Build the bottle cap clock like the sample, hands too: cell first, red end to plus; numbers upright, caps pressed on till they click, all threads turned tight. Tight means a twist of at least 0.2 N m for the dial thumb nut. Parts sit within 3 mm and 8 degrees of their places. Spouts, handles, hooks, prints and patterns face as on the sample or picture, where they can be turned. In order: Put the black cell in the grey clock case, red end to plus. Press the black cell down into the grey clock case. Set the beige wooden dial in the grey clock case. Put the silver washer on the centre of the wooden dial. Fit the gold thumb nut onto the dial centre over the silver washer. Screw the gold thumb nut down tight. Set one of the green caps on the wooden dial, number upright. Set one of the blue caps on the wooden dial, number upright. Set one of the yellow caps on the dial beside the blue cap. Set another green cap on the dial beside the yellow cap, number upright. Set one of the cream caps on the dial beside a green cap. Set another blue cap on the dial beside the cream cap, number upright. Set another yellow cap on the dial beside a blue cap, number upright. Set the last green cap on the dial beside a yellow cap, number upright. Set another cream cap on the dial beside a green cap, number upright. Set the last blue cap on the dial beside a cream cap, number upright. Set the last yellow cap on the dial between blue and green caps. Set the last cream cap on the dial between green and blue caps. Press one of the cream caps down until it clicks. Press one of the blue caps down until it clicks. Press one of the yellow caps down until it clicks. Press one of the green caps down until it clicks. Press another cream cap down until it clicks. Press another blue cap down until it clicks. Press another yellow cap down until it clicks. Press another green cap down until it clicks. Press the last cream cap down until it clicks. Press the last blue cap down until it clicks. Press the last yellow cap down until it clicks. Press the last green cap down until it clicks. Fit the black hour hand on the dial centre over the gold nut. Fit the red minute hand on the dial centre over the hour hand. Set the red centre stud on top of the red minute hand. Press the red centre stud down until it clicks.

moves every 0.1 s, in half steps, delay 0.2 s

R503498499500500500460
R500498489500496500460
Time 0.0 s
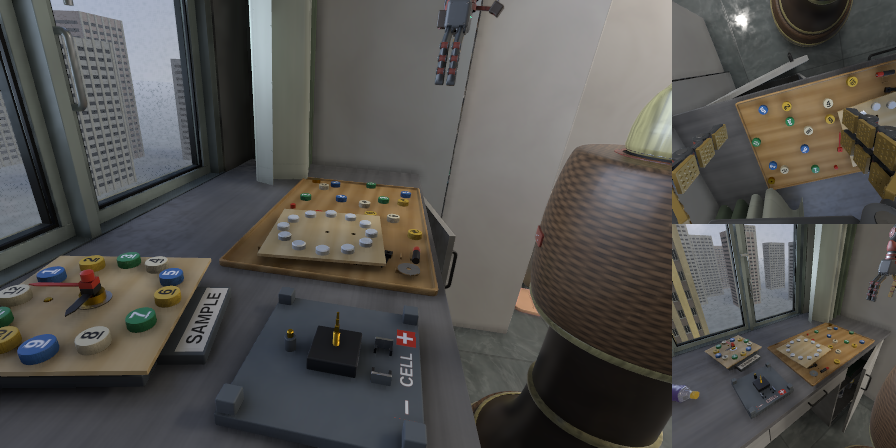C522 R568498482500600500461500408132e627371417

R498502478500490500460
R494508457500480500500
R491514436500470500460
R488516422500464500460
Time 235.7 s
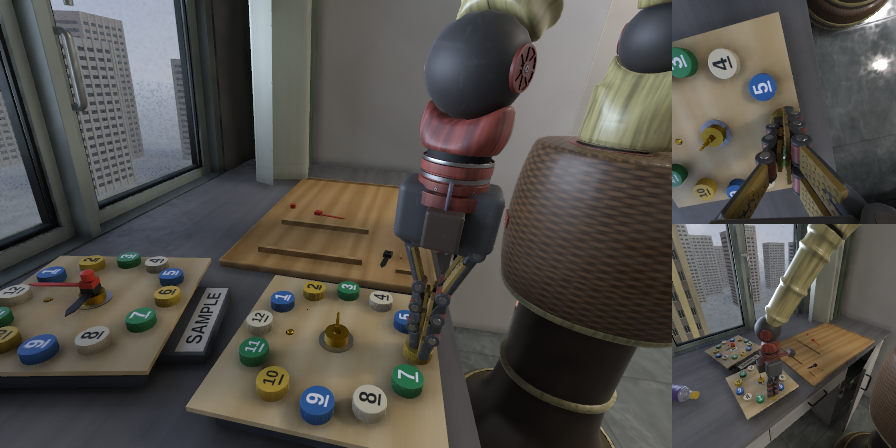C522 R525565327499600499593501463000e575412367

R507490503
R504478500
R495476481
R482484460
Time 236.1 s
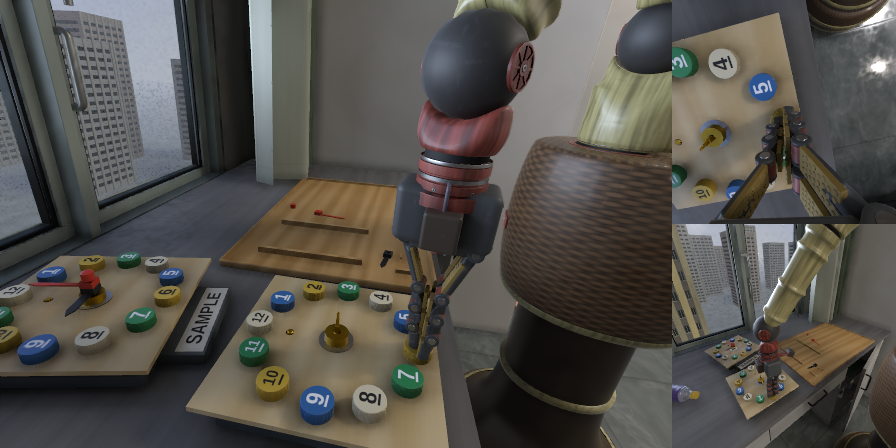C522 R525565327500600500593500463000e576411367

R473500448
R472508448
R485516468
R499520491
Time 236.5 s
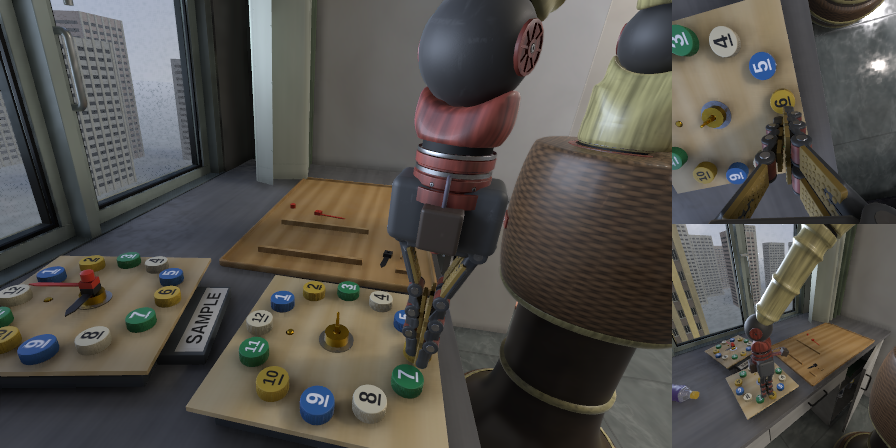C522 R522562320500600500593500463000e575413364

R510526506
R511536509
R513538510
hold
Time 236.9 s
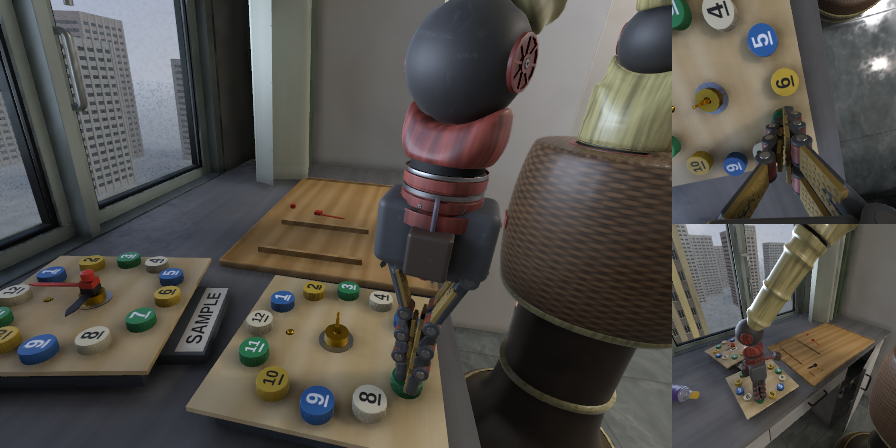C522 R520565316499600500593500463000e574416361

hold
R510522506
R507504503
R506490502
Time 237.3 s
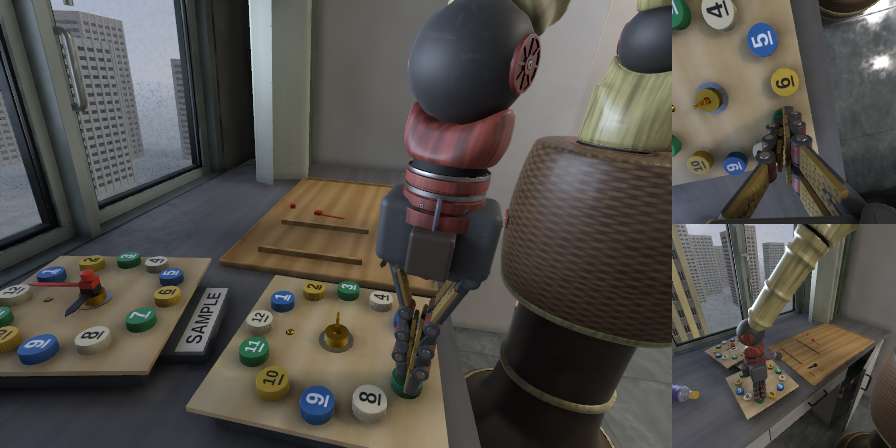C522 R520565316499600499593501463000e573417361

R502478501
R485476490
R466482478
R453498468
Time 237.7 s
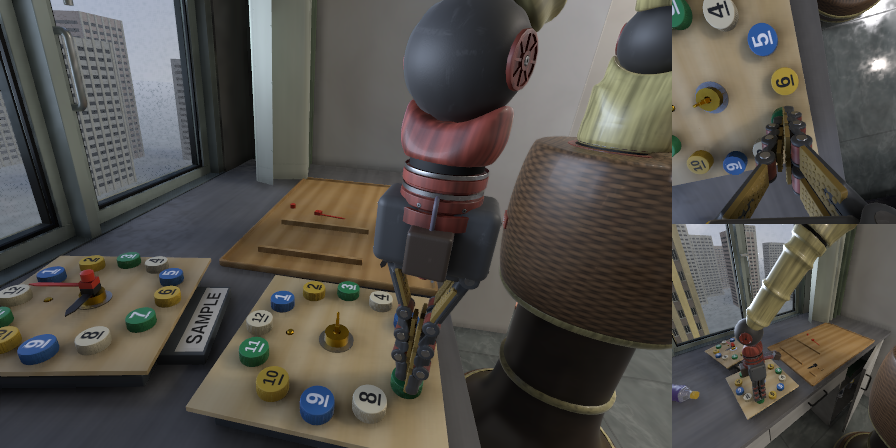C522 R519564315500600500593500463000e574416362

R451508467
R471516480
R495522496
R512528507
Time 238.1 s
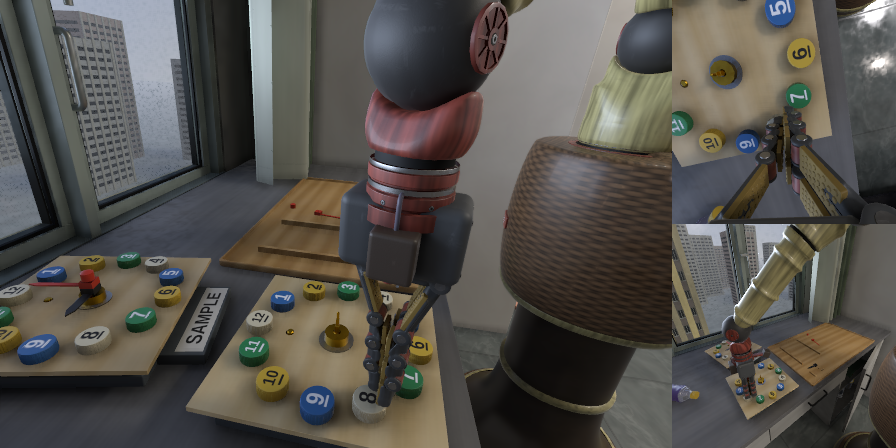C522 R511563310500600500593500463000e570421359

R515540510
R515544510
hold
hold
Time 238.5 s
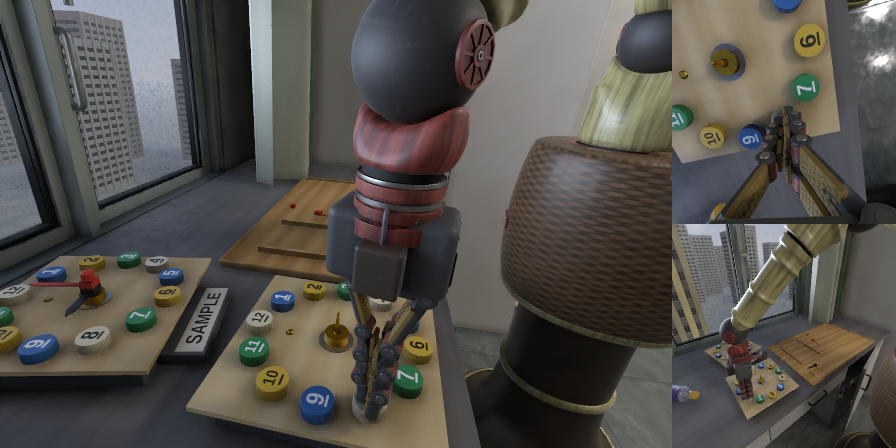C522 R509565309499600499593501463000e569423358

R510522506
R507504505
R507490503
R503478503
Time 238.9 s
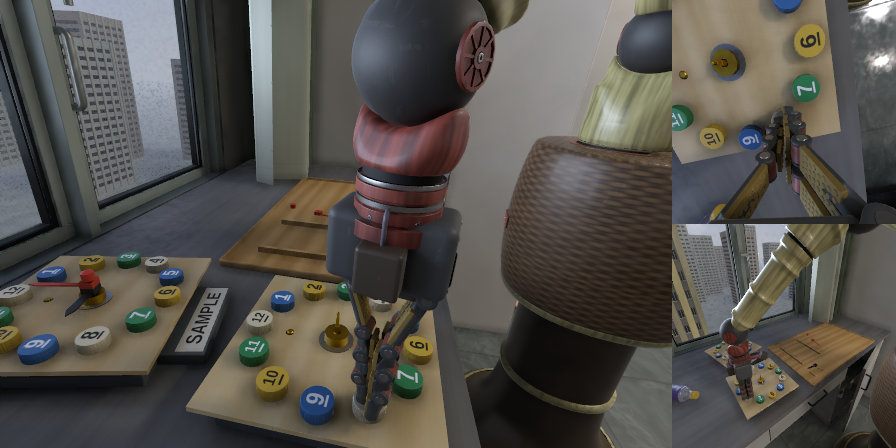C522 R509565309499600499593501463000e568424358

R482476501
R457482500
R441498498
R441508496
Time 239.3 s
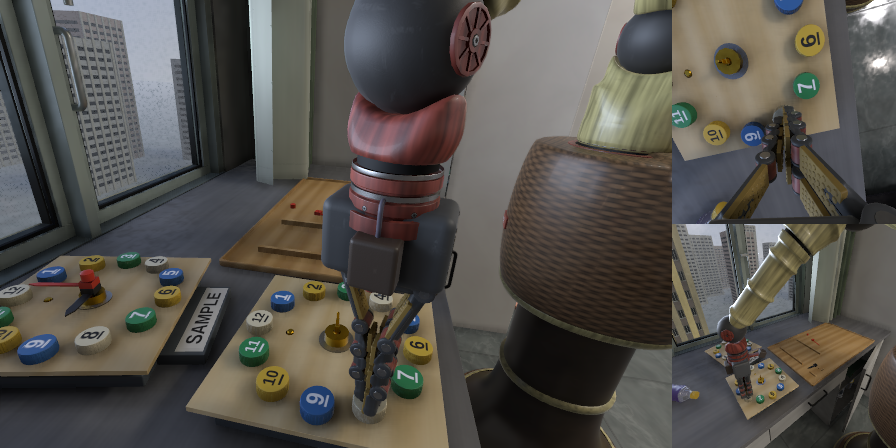C522 R508562308500600500593500463000e569422359

R468518500
R492522503
R512530507
R515542510
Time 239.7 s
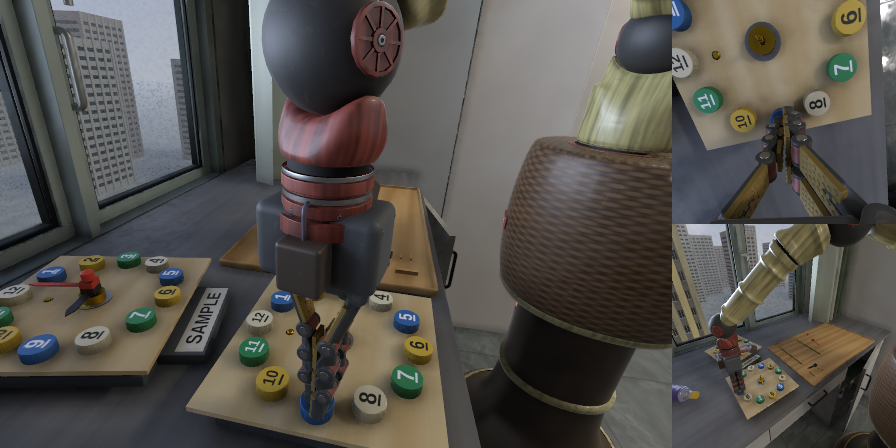C522 R496564308501600500593499463000e563429359

R515546510
hold
hold
R510526506
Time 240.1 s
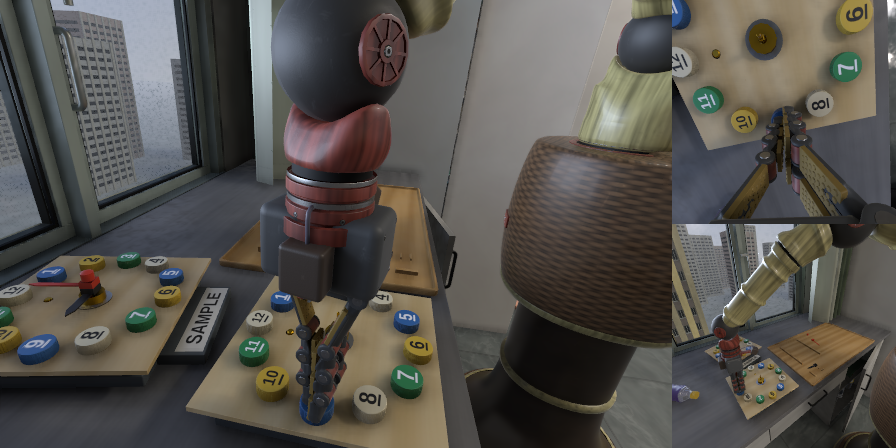C522 R497565308498600499593501463000e563430358

R507506503
R507490503
R502478505
R484476513
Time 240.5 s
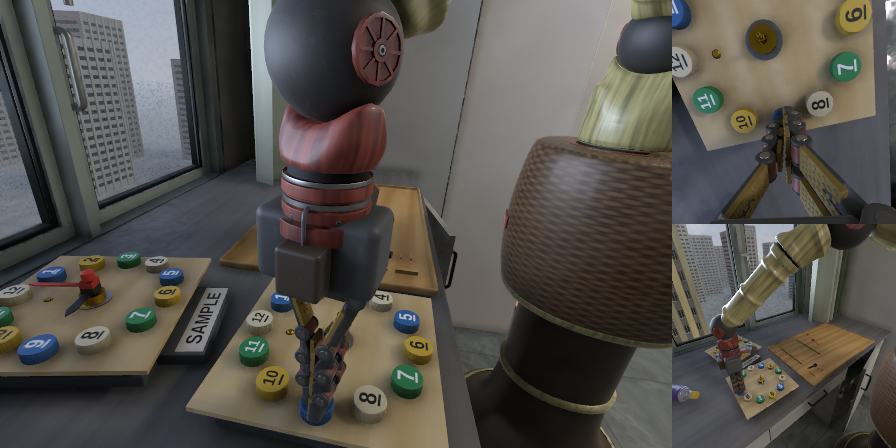C522 R496565308500600500593500463000e562430358

R462480524
R449496529
R446506526
R469518518
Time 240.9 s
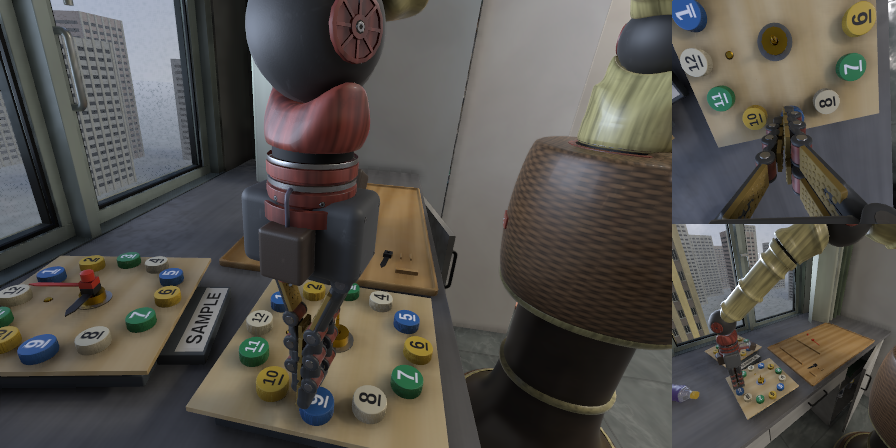C522 R493562310500600500593500463000e561429360

R496526509
R513532505
R516544509
R516548509
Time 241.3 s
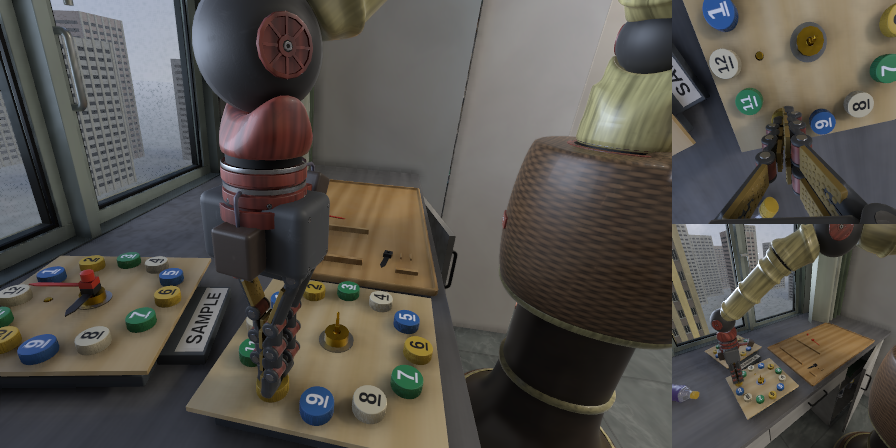C522 R485565313500600500593500463000e557434362

R516548509
hold
hold
R512526507
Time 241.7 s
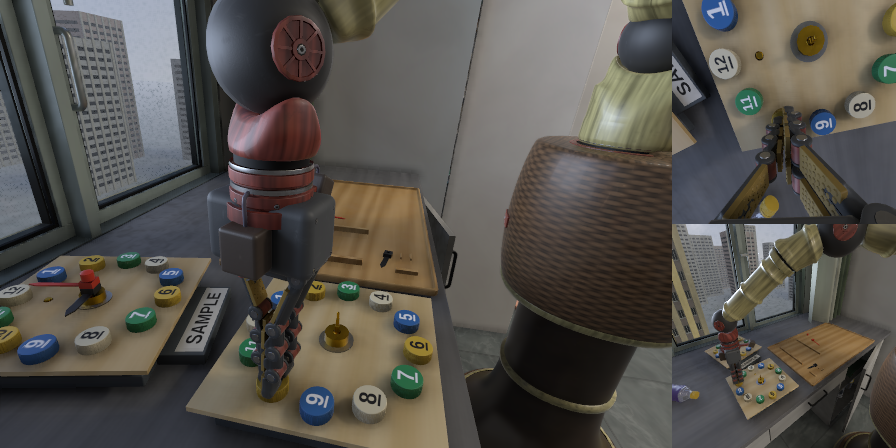C522 R485565313498600499593501463000e557435362

R507506503
R507490503
R504478506
R493476523
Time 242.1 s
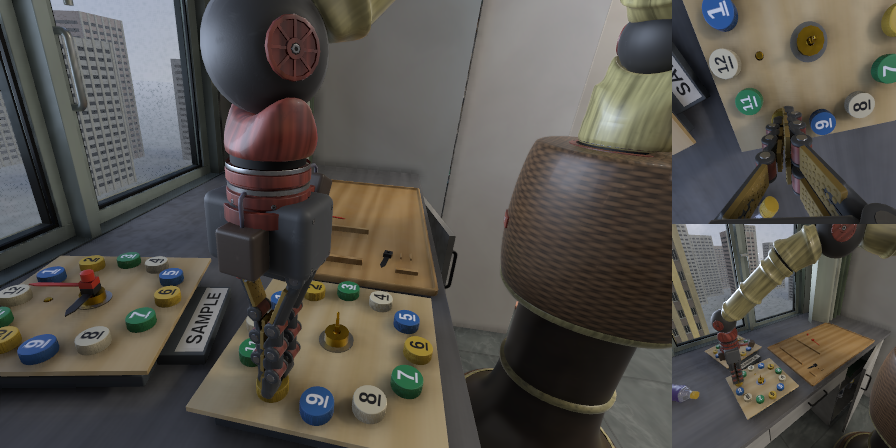C522 R485565313500600500593500463000e557435362

R479480541
R468494552
R468506547
R481518531
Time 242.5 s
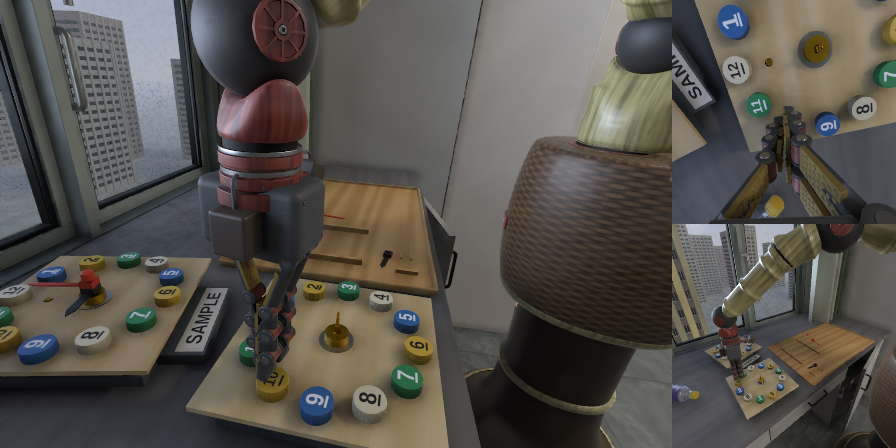C522 R483562317500600500593500463000e556432365

R499526513
R513534505
R519546507
R519550507
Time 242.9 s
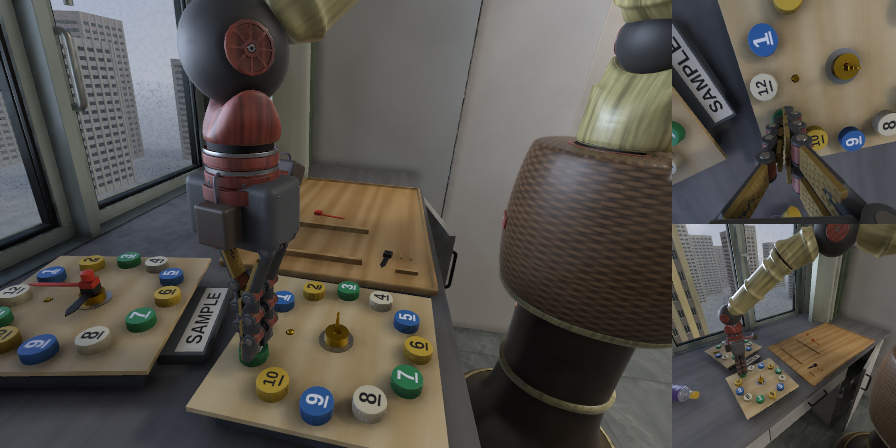C522 R478564324500600500593500463000e553434368

hold
hold
R513526505
R507506503
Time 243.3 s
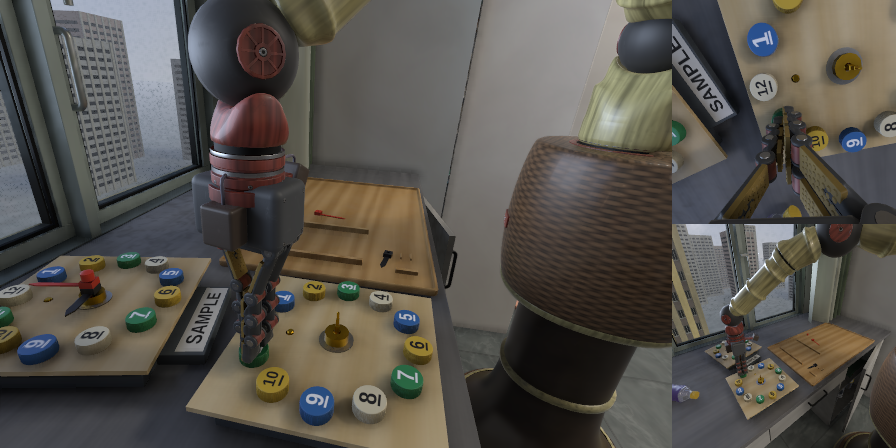C522 R478565324498600499593502463000e553435367

R507490503
R507474503500500500517
R510454508
R515440517
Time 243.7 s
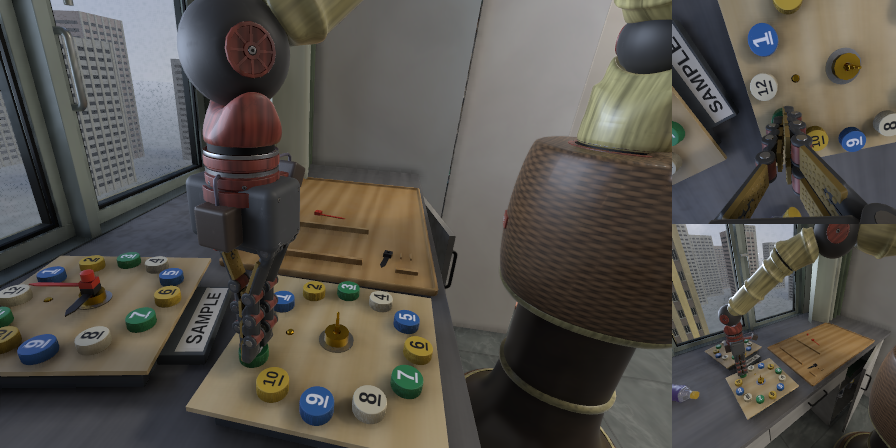C522 R478565324500600500593500463000e553434368

R528446542
R545464566
R557484588
R562498598
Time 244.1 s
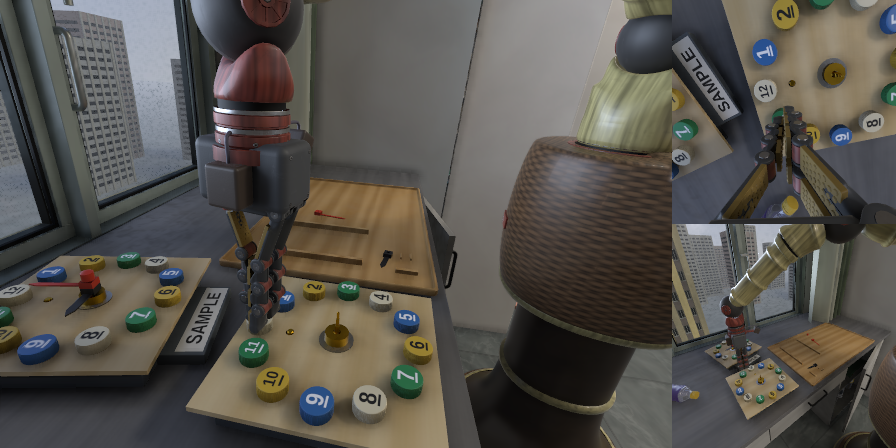C522 R481555328499600500593501463002e557425371

R566508604
R567510602
R567512600
R565512602
